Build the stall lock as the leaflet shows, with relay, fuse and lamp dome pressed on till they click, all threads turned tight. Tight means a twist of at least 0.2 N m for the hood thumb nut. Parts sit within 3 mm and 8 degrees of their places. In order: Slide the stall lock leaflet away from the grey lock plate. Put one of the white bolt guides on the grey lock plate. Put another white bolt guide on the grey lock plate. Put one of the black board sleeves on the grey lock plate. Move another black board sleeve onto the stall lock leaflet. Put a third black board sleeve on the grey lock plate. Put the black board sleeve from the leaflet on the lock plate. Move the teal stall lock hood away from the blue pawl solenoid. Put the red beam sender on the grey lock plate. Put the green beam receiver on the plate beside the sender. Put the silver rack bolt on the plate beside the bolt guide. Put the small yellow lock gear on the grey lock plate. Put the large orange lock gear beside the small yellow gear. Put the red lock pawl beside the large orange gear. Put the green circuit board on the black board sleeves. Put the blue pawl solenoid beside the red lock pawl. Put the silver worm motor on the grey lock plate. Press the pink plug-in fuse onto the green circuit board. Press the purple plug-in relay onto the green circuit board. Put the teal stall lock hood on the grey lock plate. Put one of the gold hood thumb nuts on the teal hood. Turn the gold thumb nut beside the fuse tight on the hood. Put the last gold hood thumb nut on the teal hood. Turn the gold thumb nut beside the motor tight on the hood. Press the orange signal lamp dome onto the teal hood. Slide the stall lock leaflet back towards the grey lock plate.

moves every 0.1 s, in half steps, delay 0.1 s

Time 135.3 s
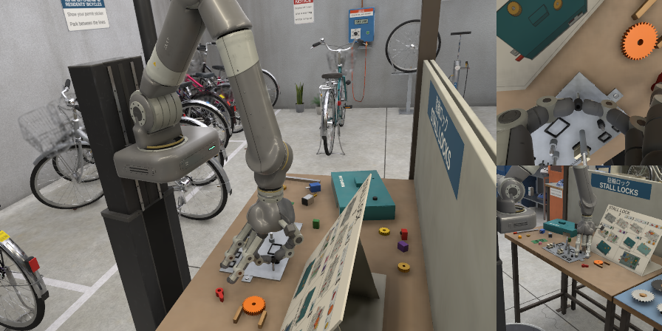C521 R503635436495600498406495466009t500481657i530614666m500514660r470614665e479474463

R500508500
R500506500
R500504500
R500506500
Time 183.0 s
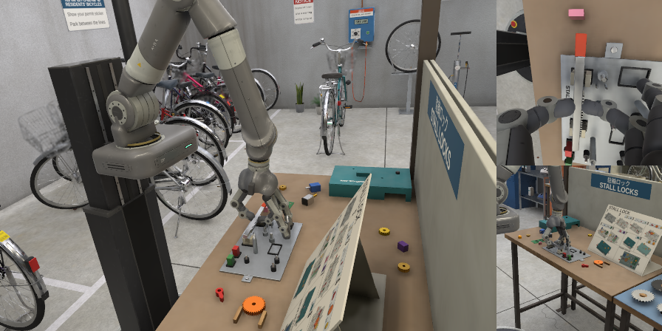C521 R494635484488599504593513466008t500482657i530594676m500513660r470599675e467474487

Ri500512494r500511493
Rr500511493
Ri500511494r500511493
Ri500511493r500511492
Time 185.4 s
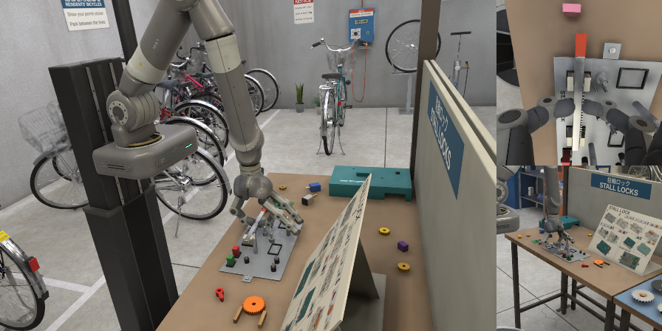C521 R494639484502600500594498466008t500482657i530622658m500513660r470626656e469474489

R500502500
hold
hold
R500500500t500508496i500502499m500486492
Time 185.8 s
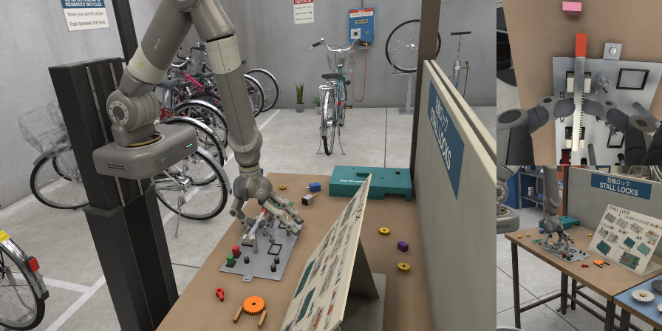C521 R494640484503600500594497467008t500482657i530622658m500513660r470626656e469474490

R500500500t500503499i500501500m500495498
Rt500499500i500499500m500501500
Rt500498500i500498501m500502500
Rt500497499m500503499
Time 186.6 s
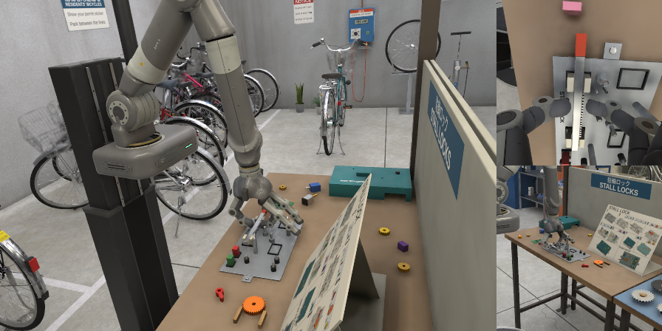C521 R494640484503600499594497467025t500474657i530623658m500522660r470627655e469474490

Ri500501500m500503500
Ri500502499
Rr500502498
hold
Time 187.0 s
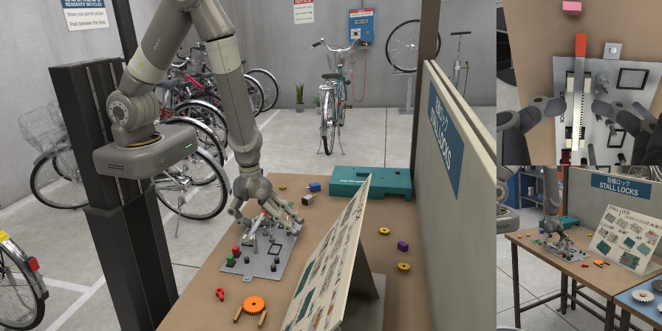C521 R494640484503600500594497467034t500470657i530625657m500527660r470623659e469474490

hold
R500498500
R500490500
R498480501
R498462501
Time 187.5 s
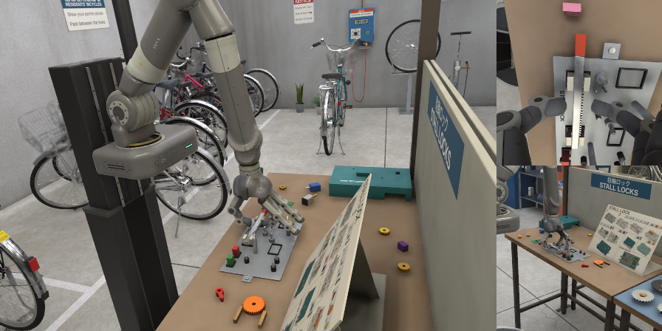C521 R494638484503600499594497467034t500470658i530625657m500527660r470623659e469474490

R504444500500504500500
R526432495500520500500
R550434489500538500500
R583458484500562500500
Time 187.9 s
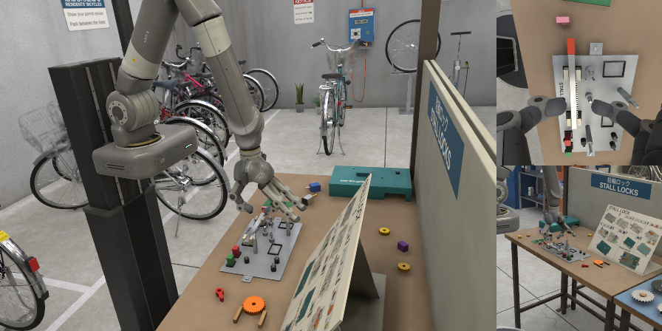C521 R497625483503600499590496457034t500470658i530625657m500527660r470623659e459466493

R610484479500582500500
R622498478500590500500
R622500478500592500500
R617500479499592498500
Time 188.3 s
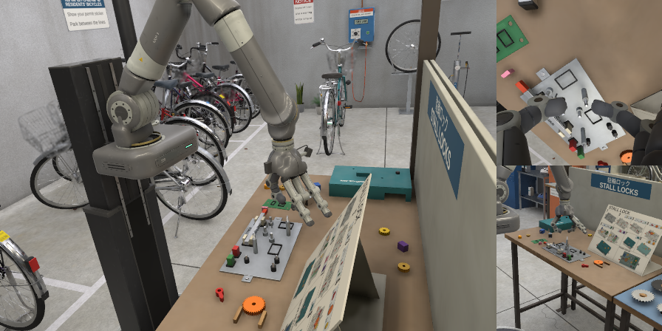C521 R521622479502600498548497412034t500470658i530625657m500527660r470623659e466469499

R619500478497592499500
R621500477497592499500
R619500478499590498500e565570523
R616500477499588498500e562576515
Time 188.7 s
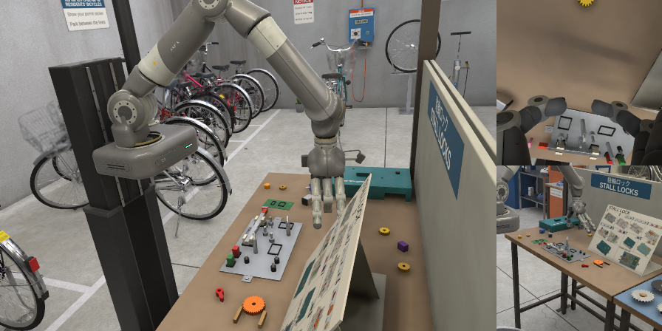C521 R547622475498600497479496402034t500470658i530625657m500527660r470623659e482482507

R613500477499586498500
R607504481499580498500
R598506482497572499500
R585518483498562497500
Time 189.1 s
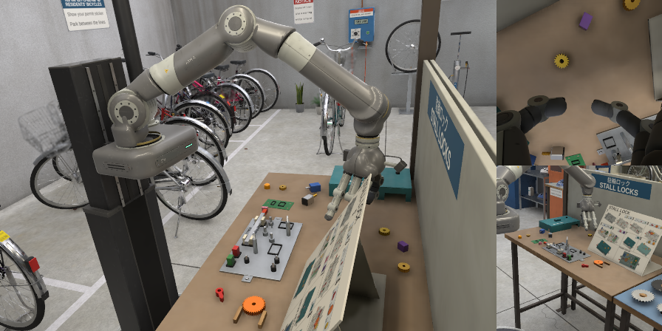C521 R571622470495600498424495435034t500470658i530625657m500527660r470623659e496501509

R561546487498544497500
R535566492499528498500
R517564496501512497500
R504546495
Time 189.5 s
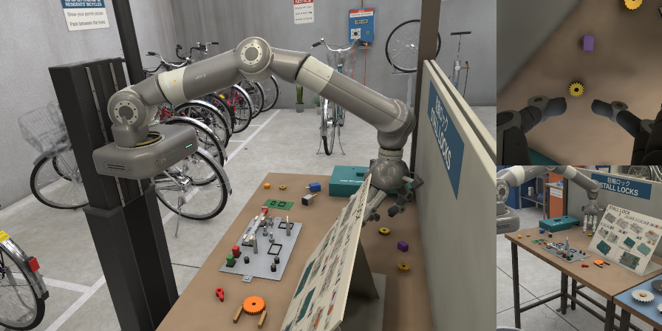C521 R583633468494600498408494461034t500470658i530625657m500527660r470623659e504522507

R498520497
hold
hold
hold
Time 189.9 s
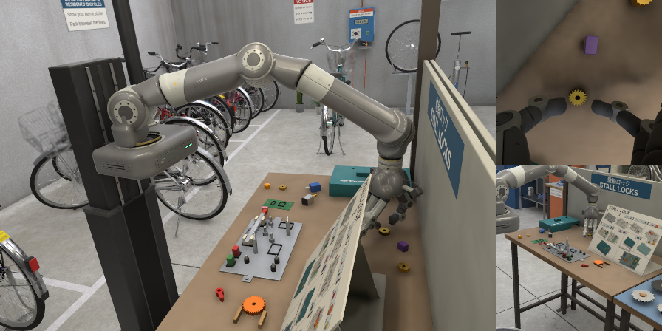C521 R583637468496600498408496461034t500470658i530625657m500527660r470623659e505525506

R501508502
R501518502
R498522501
R500520500
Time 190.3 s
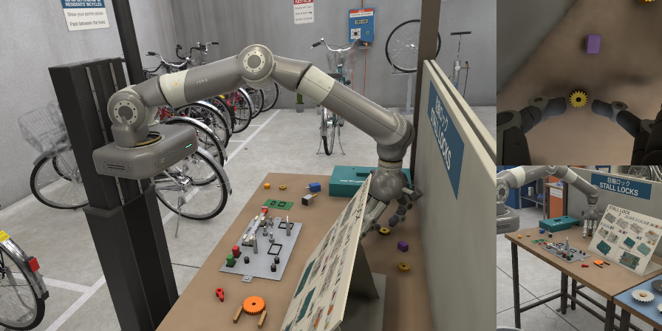C521 R583640468496600498408496461034t500470658i530625657m500527660r470623659e505527506

R500518500
R500516500
R500508500
hold
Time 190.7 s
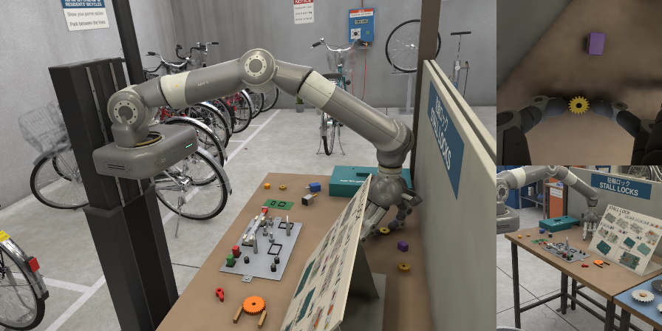C521 R583643468496600498408496460034t500471657i530625657m500527660r470623659e505529506

hold
Rt500499501
Rt500504501m500496500r500502498
Rm500495500
Rt500505500
Rm500495500
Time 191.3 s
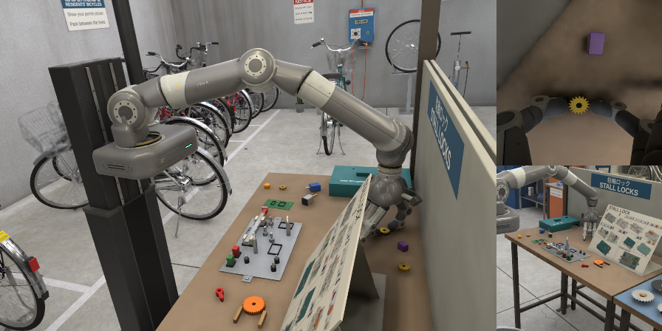C521 R583643468496600498408496461029t500472658i530625657m500525660r470622659e505529506

Rt500503500m500495500
hold
Rt500499499i500499501m500499499r500502498
Rt500500499i500495504m500498498r500498501
Ri500493506r500496503
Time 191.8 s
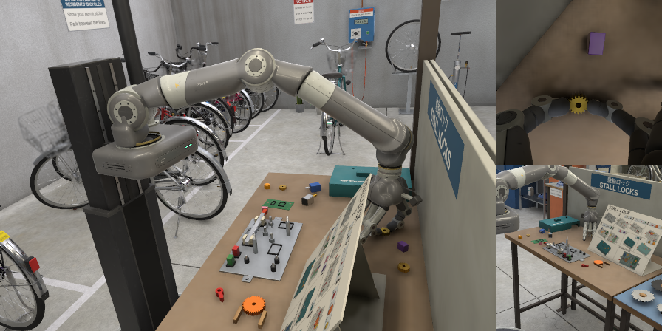C521 R583643468496600498408496461023t500475658i530625657m500521660r470622660e505529506

R500500500t500502500i500492506m500496499r500495504
R498494501i500492506
R491476501499504498500i500492506r500500499
R479458501498504497500t500503499i500492505r500501499
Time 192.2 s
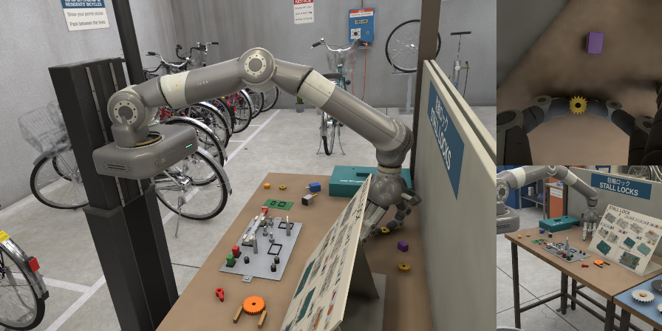C521 R582643468496600498408496461023t500474658i530615665m500520660r470613667e505529506

R454452503500494496500i500493504
R431456507501482494500i500495503
R414464510504466495500
R399470513508450497500
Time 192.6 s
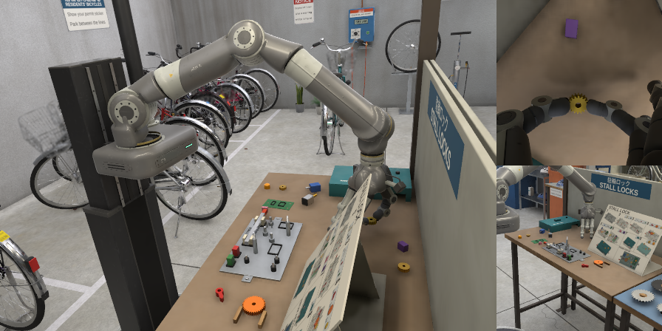C521 R571633470501600498412500453022t500475658i530607670m500520660r470610669e500511510

R390472514512450500500i500498501
R391470516513462501500
R393468515510472505500
R391470509505476508500
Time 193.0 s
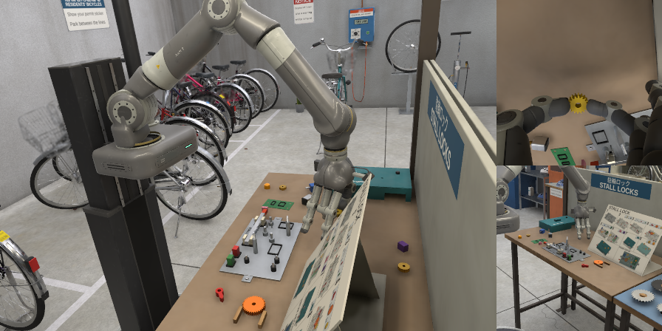C521 R551627472502600505430505429022t500475658i530605671m500520660r470610669e488489505

R391476497495466508500
R391484487487448506500
R390494481486434504500
R387504480491424501500
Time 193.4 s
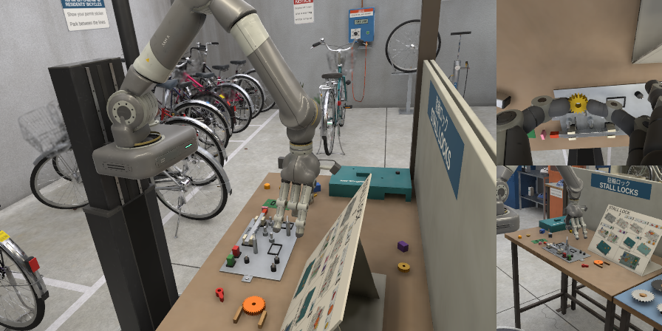C521 R524622472498600501459500409022t500475658i530605671m500520660r470610669e476476504

R403520482494434499500
R424538485497454499500
R455550493500476500500
R482550498500496500500
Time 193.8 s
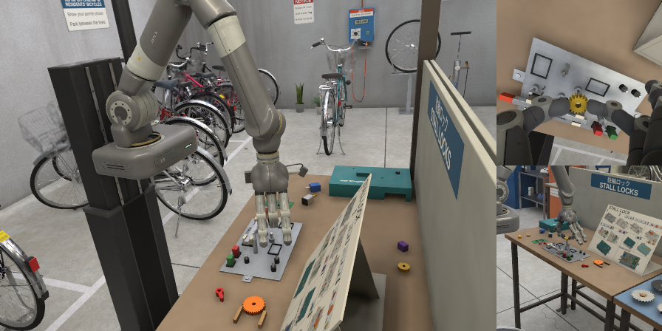C521 R505627468500600496501496400022t500475658i530605671m500520660r470610669e467470498

R497534499
R500514500498504501500
hold
hold
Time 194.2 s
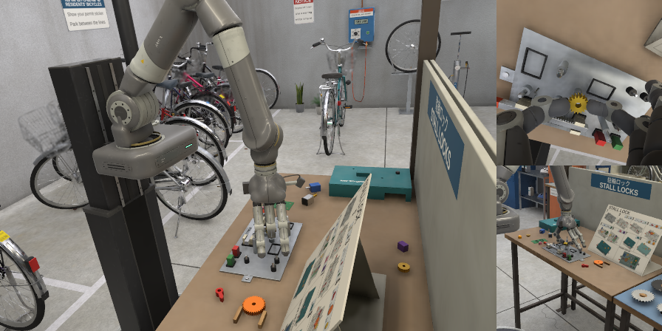C521 R503634468499600496500496400022t500475658i530605671m500520660r470610669e471474495

hold
hold
R500502500496500498500
R503506501492500498500
R501506502
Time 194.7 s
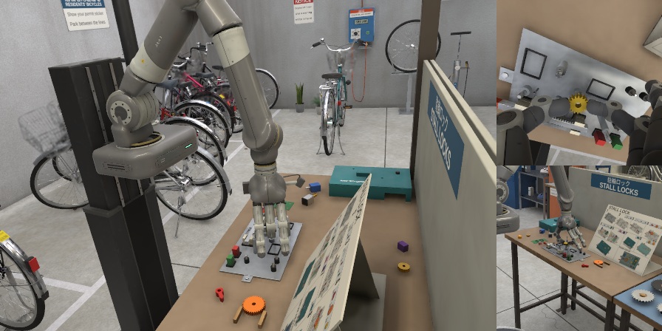C521 R504634468500600494500494400022t500475658i530605671m500520660r470610669e472474496

R500504500497500499500
R499504498
R500506500
R501512502
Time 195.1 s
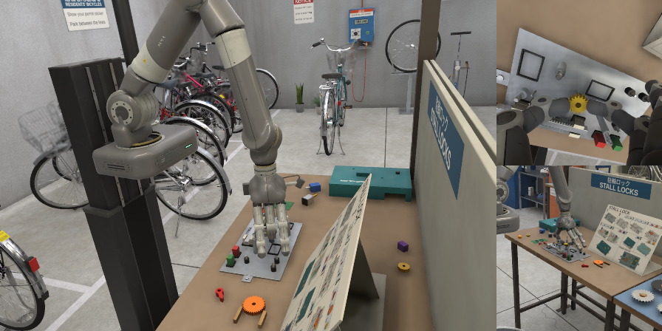C521 R504635468501600491500491400022t500475658i530605671m500520660r470610669e473475498

R500518500
R499516498
R500512500
hold
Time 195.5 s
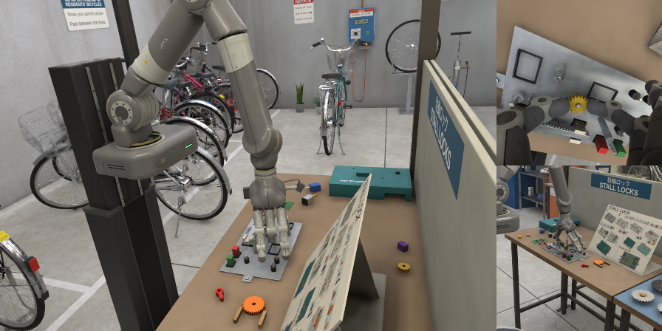C521 R504638468500600492500492400022t500475657i530605671m500520660r470610669e475477497

R500502500
hold
hold
Rt500502500r500503498
